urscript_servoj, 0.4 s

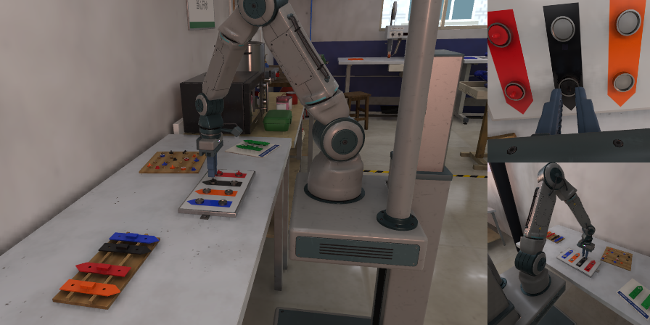R joints -14 25 -34 128 27 33 -39, 438 -103 52, 3 0 -100, 3 100 0, 14. Torso joints 486. Base. Camera 127 945 499, 18 -92 -36, -98 -18 -3
servoj([-0.2453, 0.4397, -0.5990, 2.2275, 0.4787, 0.5709, -0.6870])
rq_move(221)
set_torso([0.486])
set_base([0.000, 0.000, 0.0000])

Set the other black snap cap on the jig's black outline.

servoj([-0.1070, 0.5129, -0.6020, 1.9979, 0.4942, 0.6967, -0.7409])
set_base([0.000, 0.000, 0.0001])
